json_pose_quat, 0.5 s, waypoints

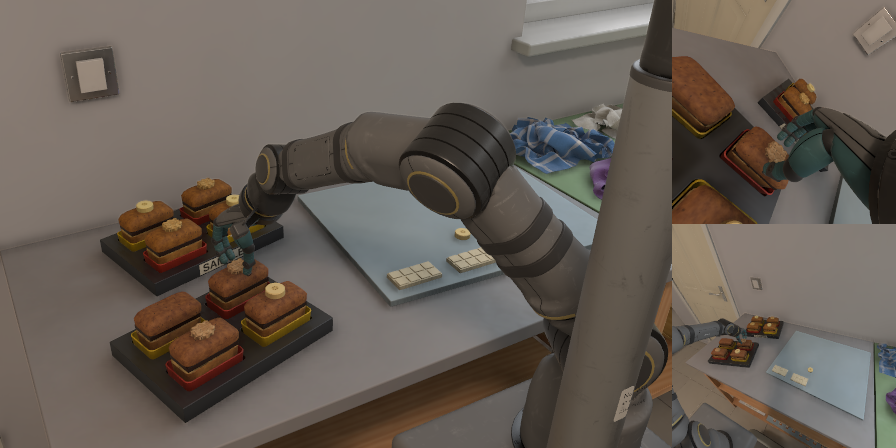R 536 240 95, 0 0 -100, 95 31 0, 36, tips 13 15 105, 18 63 105, 3 64 105. Base. Camera -325 532 693, 76 -41 -51, -47 -88 1
{"arm": {"position": [0.536, 0.240, 0.095], "rotation": [0.000, -0.588, -0.809, 0.002], "gripper": 0.036, "thumb": [0.013, 0.015, 0.105], "index": [0.018, 0.063, 0.105], "middle": [0.003, 0.064, 0.105]}, "base": [0.000, 0.000, 0.000]}

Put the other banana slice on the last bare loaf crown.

{"arm": {"position": [0.538, 0.174, 0.126], "rotation": [0.000, -0.602, -0.798, 0.002], "gripper": 0.040, "thumb": [0.013, 0.013, 0.104], "index": [0.018, 0.065, 0.105], "middle": [0.003, 0.066, 0.105]}}
